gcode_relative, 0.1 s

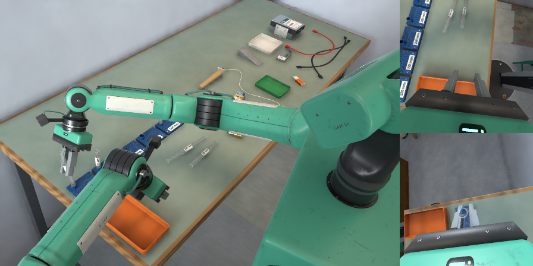R 715 -22 76, -11 53 -84, 96 -17 -23, 13. L 449 -71 109, -10 -50 -86, -98 20 0, 40. Camera 143 459 900, 27 -68 -68, -89 -45 10

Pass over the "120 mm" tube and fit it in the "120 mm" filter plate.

T1 G91 G1 X-0.2 Y-0.1 Z0.0 A0.0 B-1.0 C0.0 S0.0
T2 G91 G1 X0.4 Y0.1 Z-0.2
